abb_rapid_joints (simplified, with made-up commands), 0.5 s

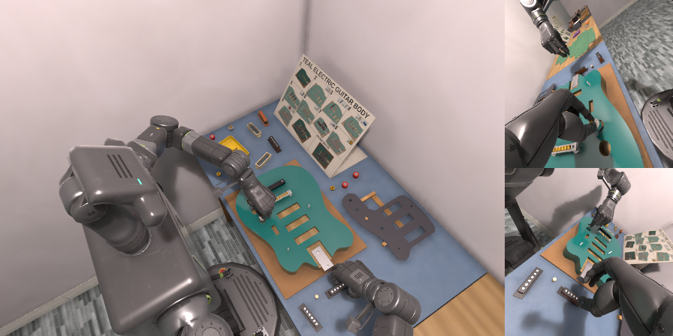R joints 55 65 -66 104 107 -66 -63, 378 -247 958, 0 0 -100, -2 100 0, 26, tips 15 26 124, 23 67 125, 6 67 126, -10 40 66, -21 39 59. L joints 36 51 -62 125 64 -54 -14, 305 85 908, 1 -6 -100, -24 97 -6, 0, tips 15 -38 124, 16 -54 126, 7 -45 63, -10 -43 56, -22 -42 51. Torso joints 380. Base. Camera 126 -319 1890, 21 50 -84, 86 -51 -9
T_ROB_R: MoveAbsJ [55.4,65.3,-65.7,104.2,107.1,-66.5,-62.9], v10, fine, tool0;
T_ROB_R: g_MoveTo 25.7;
T_ROB_R: Set_thumb [15.3,26.4,124.3];
T_ROB_R: Set_index [23.4,67.1,125.1];
T_ROB_R: Set_middle [5.8,67.3,125.6];
T_ROB_R: Set_ring [-9.8,40.4,66.1];
T_ROB_R: Set_little [-21.5,39.1,59.5];
T_ROB_L: MoveAbsJ [36.5,51.3,-62.4,125.0,64.4,-53.8,-14.1], v10, fine, tool0;
T_ROB_L: g_MoveTo 0.0;
T_ROB_L: Set_thumb [15.4,-38.2,124.2];
T_ROB_L: Set_index [16.2,-53.7,126.0];
T_ROB_L: Set_middle [6.8,-44.7,62.7];
T_ROB_L: Set_ring [-10.2,-42.6,56.1];
T_ROB_L: Set_little [-22.1,-42.3,51.0];
Set_torso [379.5];
Set_base [0.0,0.0,0.0];

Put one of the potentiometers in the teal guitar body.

T_ROB_R: g_MoveTo 25.6;
T_ROB_R: Set_thumb [15.5,26.4,124.3];
T_ROB_R: Set_index [23.8,66.8,125.0];
T_ROB_R: Set_middle [5.8,67.3,125.5];
T_ROB_R: Set_ring [-9.8,40.6,65.9];
T_ROB_R: Set_little [-21.2,39.1,58.6];
T_ROB_L: MoveAbsJ [35.6,51.2,-62.8,123.8,64.2,-52.7,-15.2], v20, fine, tool0;
T_ROB_L: Set_thumb [17.5,-50.3,120.1];
T_ROB_L: Set_index [18.4,-41.1,121.8];
T_ROB_L: Set_middle [6.8,-44.7,62.6];
T_ROB_L: Set_ring [-10.6,-42.1,56.0];
T_ROB_L: Set_little [-21.5,-41.5,51.6];
Set_base [0.1,0.0,0.0];
